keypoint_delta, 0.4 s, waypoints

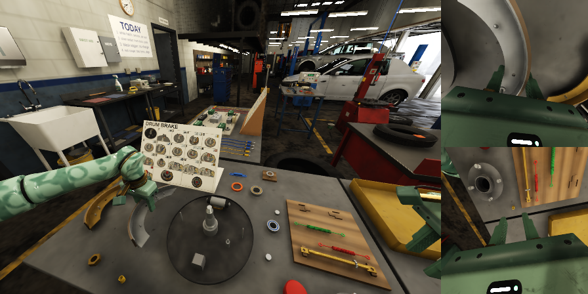R 395 329 134, 1 100 0, 25 0 97, 32. L -277 469 360, -1 100 1, -95 -1 30, 42. Base. Head 14 31. Camera 1394, 0 51 86, 100 0 0

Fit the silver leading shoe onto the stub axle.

R500500500 L626427454509501493495500504
